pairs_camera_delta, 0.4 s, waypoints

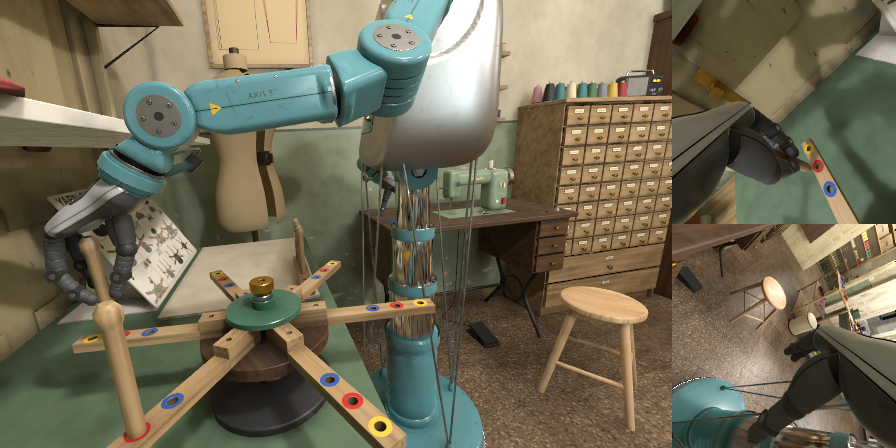R 227 -41 1176, 2 100 -5, 100 -2 2, 96, tips 15 -12 123, 21 106 124, 4 106 125. L -281 80 383, 5 97 23, 98 -9 18, 3, tips 15 -36 124, 23 -51 125, 6 -59 125. Base. Camera 329, -5 -97 -24

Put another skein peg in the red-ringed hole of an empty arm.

R: position x=+0 y=+1 z=+0 thumb thumb_x=+0 thumb_y=+0 thumb_z=+0 | L: position x=-1 y=+0 z=+13 rotation rx=-1.0 ry=-0.1 rz=+0.5 grip=-3 thumb thumb_x=-1 thumb_y=-9 thumb_z=-3 index index_x=-1 index_y=+1 index_z=-1 middle middle_x=+0 middle_y=+8 middle_z=-3 | base forward=+0 left=-1 turn_left=+0.0
